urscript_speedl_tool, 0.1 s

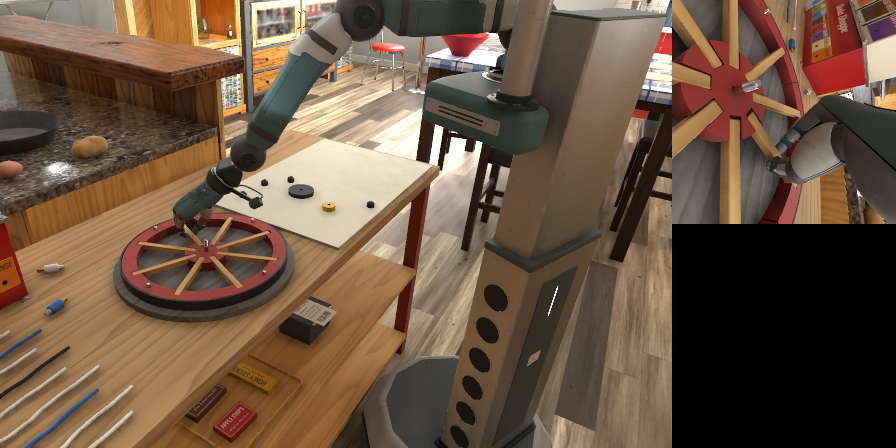R -306 578 962, -26 91 32, -81 -3 -58, 2, tips 15 35 124, 16 58 125, 7 45 63. Base. Camera 617, 2 49 87, 100 -5 0

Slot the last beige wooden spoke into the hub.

speedl(in_tool([0.000, 0.000, 0.000, 0.00, 0.00, 0.00]), a=5)
rq_move(235)
set_thumb([0.000, -0.027, 0.002])
set_index([0.000, 0.017, 0.002])
set_middle([0.000, 0.000, 0.000])
set_base([0.000, 0.000, 0.00])
